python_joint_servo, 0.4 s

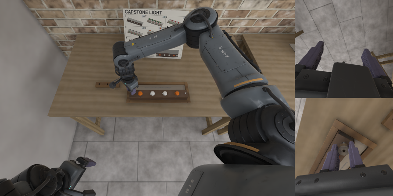R joints 94 44 -113 92 -70 1 -121, 508 -290 915, 0 -1 -100, 98 -18 0, 25. L joints 141 21 -132 134 -45 22 -155, 340 121 1077, 0 0 -100, 20 -98 0, 94. Torso joints 453. Base. Head -52 63. Camera 199 -50 1566, 28 -36 -89, -79 -62 0
right.servo_j([1.637, 0.764, -1.976, 1.612, -1.221, 0.024, -2.119])
right.gripper.move(0.025)
left.servo_j([2.455, 0.369, -2.304, 2.342, -0.782, 0.376, -2.700])
left.gripper.move(0.094)
torso.move(0.453)
base.move(0.000, 0.000, 0.000)
head.move(-0.906, 1.100)

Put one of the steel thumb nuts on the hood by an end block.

right.servo_j([1.616, 0.758, -1.982, 1.599, -1.200, 0.013, -2.132])
right.gripper.move(0.000)
head.move(-0.904, 1.100)
